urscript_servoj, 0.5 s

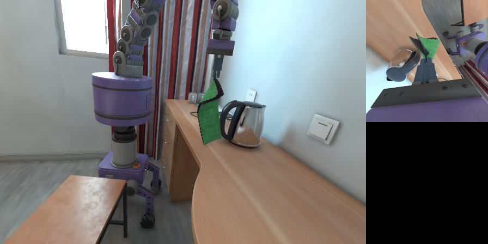R joints 31 12 5 17 -6 25 -115, 485 -334 1080, 2 2 -100, -98 18 -2, 4. Torso joints 91. Base. Camera 352 -1022 1118, 3 94 -35, 99 1 11
servoj([0.5454, 0.2146, 0.0846, 0.2960, -0.1064, 0.4330, -2.0077])
rq_move(245)
set_torso([0.091])
set_base([0.000, 0.000, 0.0000])

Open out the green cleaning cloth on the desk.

servoj([0.5086, 0.1602, 0.0667, 0.3556, -0.1275, 0.4121, -2.1844])
rq_move(241)
set_torso([0.083])
